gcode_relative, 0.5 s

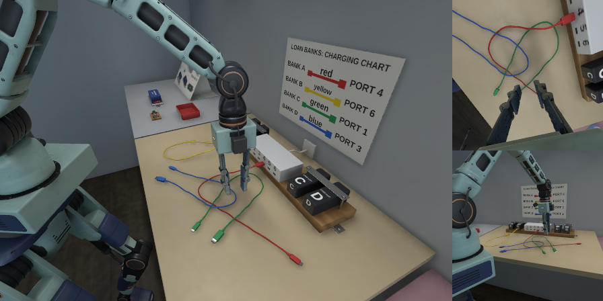R 556 60 952, 3 -6 -100, 94 35 1, 35. Base. Camera 573 -384 1368, -7 82 -56, 100 7 -3

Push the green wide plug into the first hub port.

G91 G1 X-20.1 Y-51.7 Z-13.8 A-5.7 B0.3 C-32.2 S34.9
